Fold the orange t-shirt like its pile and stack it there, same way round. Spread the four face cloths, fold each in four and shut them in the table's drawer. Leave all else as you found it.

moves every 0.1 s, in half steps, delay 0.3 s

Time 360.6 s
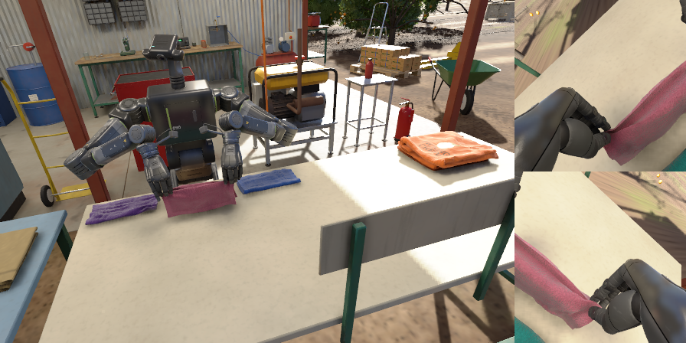C529 R411648487504599511544509411001t516533624i521549625m503549626r488547622l472588610e325627517 L463648500491599508496492600000t515463624i522448626m501450626r487453622l473452610e522630568

R510532457504500502500 L510534457504502500500
R511536455505500501500 L512538454506502499500
R510536453506500503500 L511536452506500499500
R510536453 L512534454504500500500
R511534455504500502500 L511536455504500500500
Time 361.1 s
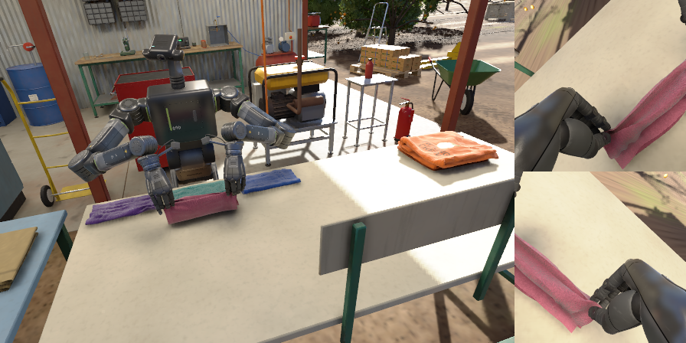C529 R413656477502599515544513411001t516533624i521549625m503549626r488547622l472588610e330629516 L466656491491599512497487599000t515463624i522448626m502450626r487453622l473452610e518632565

R511534455504500502500 L513536455504500500500
R511534455505500504500 L511536455504500500500
R508528461505500504500 L510528462504500500500
R507522468504500502500 L507522468506500499500
R506516474505500501500 L507516473506500499500
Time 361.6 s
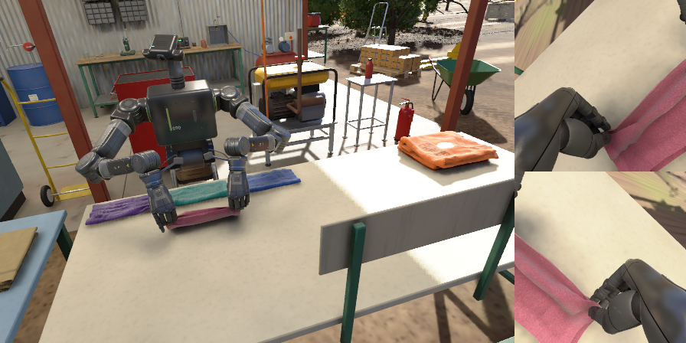C529 R416665466500598520544518412001t516533624i521549625m503549626r488547622l472588610e338631514 L469665479491598518497482598000t515463624i522448626m502450626r487453622l473452610e512633559

R506516474505500501500 L507516473506500499500
R506516474504500502500 L508516474505500501500
R505516476505500504500 L508516477505500501500
R503510485 L505510485
L501502495
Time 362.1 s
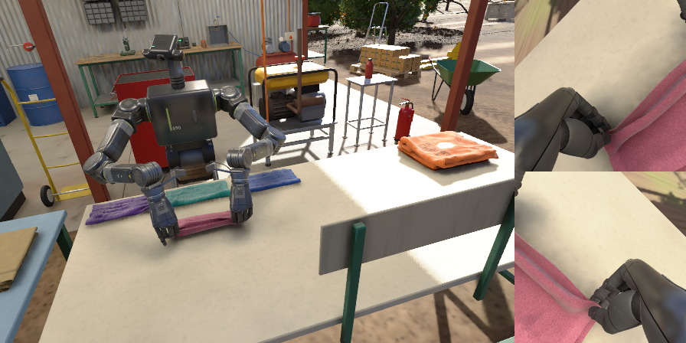C529 R418671458498597525543524413001t516533624i521549625m503549626r488547622l472588610e345630513 L471671471491597523497476597000t515463624i522448626m502450626r487453622l473452610e507632554

L500498500499500498500
hold
hold
R499498498497500499500t504538481i497479490m501490494r499503501 L502498499497500499500t505462480i497523489m503509495r499496501l498496501
R500496496496500498500t501515494i499502499m500509499r498514502l500502499e496494498 L502496496496500500500t502487495i499499499m502492500r499484503l495485503
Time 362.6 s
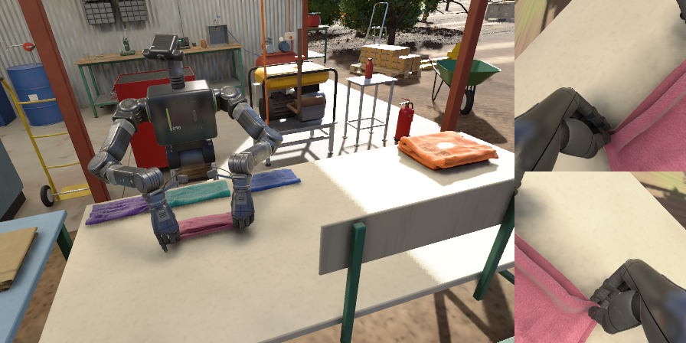C529 R419673456496596527543526413001t516533624i521549625m503549626r488547622l472588610e348630512 L471673469490596525497474597000t515463624i522448626m502450626r487453622l473452610e505631553

R500496496494500497500t499485500i500527501m501530500r499529502l501500500 L502496496496500500500t500521501i500471501m501467501r498467502l497468502
R500494496t499472501i500535500m501535500r500535499 L502496496495500499500t500535500i499464499m499461499r499464500l501462498
R502496496496500498500t500466501i499530498m502523499r501526498l501500500 L500496496493500500500t500540500i499469498m502469498r501476498l503473496
R504494495494500497500t500481500i500517498m501514499 L500494496493500500500t500522499i499483498m502486498r502489498
R502496496494500497500t500495499i500505499m501506499r501505499l500502499 L500494496494500501500t500506499i500494499r502493498l502494498
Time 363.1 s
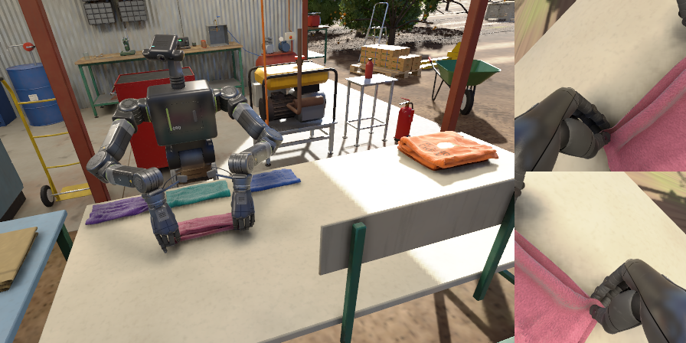C529 R419673455498597525543523413007t515536623i521557627m502559626r486560624l472587610e347629512 L472673468491597523496476597006t515462624i521442627m503440626r486438624l468436613e505632553

R500496496494500497500t500501500m500504500 L501496497494500501500
R500496496 L500496496494500501500
R501496495494500497500 L501496495493500500500
R502496496 L501496495495500499500
R501494495494500497500l499503499 L502496496495500499500e503494501
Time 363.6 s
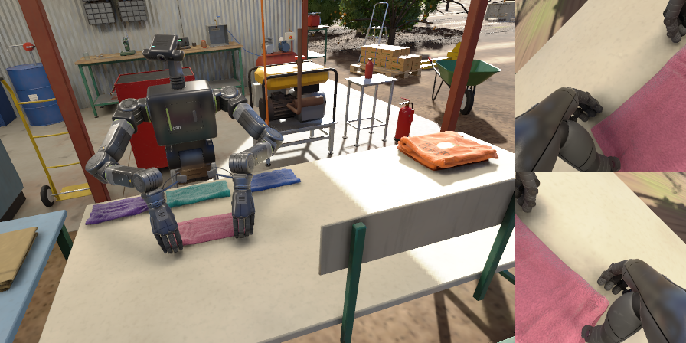C529 R419672453500598520543519412066t515506624i521587625m504587625r488587622l473586610e346630512 L472672466491598518496481598073t515498624i521410625m504409625r488410622l472408608e506632554

R502488487491500496500 L503488489491500501500
R504482479487500494500 L507480480487500501500
R506478474487500494500 L508478474484500500500
R503474477487500494500 L507476475485500497500
R491464501487500498500 L500468496488506495500
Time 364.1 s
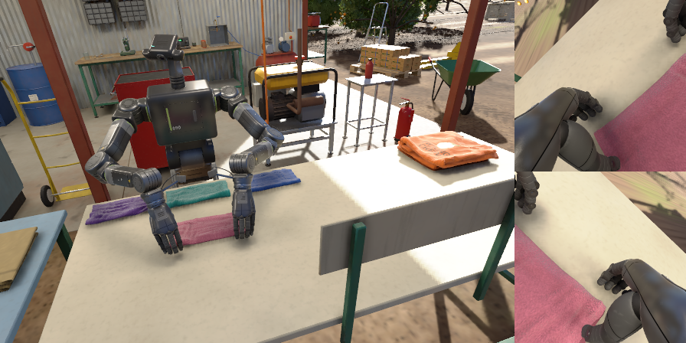C529 R420671450503599514544512411065t515507624i521587625m504587625r488587622l473585610e345630513 L473671463491599511496488599073t515497624i521409625m504409625r488409621l473407608e507632554

R478452526489500502500 L491456517492510493500
R468444541491500505500 L489450529493512492500
R468442544491500505500 L488450532493514492500
R468442544492500507500 L490452531495514491500
R468446541494500506500 L489456529496516493500
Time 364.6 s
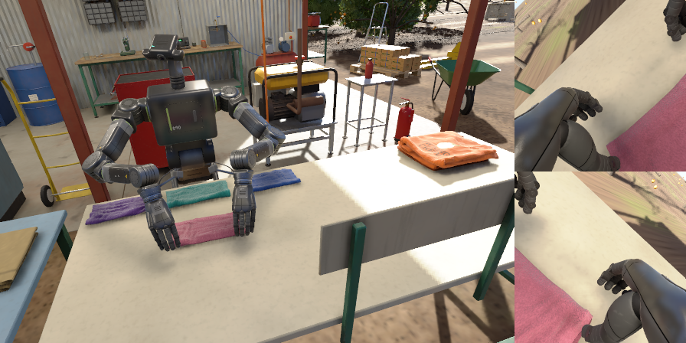C529 R418663449505600504544501410065t515507624i521587625m504587625r488587622l473585610e339628513 L473663461495600502501499600073t515497624i521409625m504409625r488409621l473407608e509630556

R464456537498498504500 L482468522498522497500
R456468532498496501500 L475484517499532498500
R451474528500496500500 L472492512500536500500
R450476529500494500500 L472492512500538500500
R450474529e450484517 L471492510500538500500
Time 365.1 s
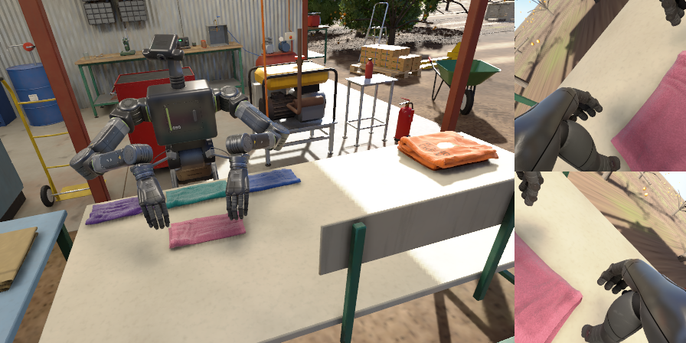C529 R410650458501600498545498411065t515507624i521587625m504587625r488587622l473585610e328625515 L470654467500600498516502599073t515497624i521409625m504409625r488409621l473407608e513628557

R452474530501494502500 L472492512500538500500
R452474530 L472494512500538500500
R452474530502494499500 L472494512500538500500
R451474528502494499500 L472494512500538500500
R451474528500494500500 L472492512500538500500
